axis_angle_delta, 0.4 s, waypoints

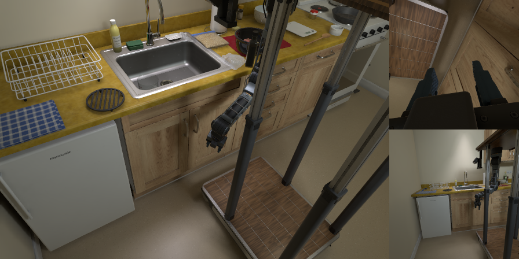R 268 297 646, 28 -12 -95, 82 54 17, 56. Camera -497 946 1723, 60 -40 -69, -53 -85 4

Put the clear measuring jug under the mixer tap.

position: 4.6 5.7 14.3; rotation: 0.52 -0.81 0.28 16.5
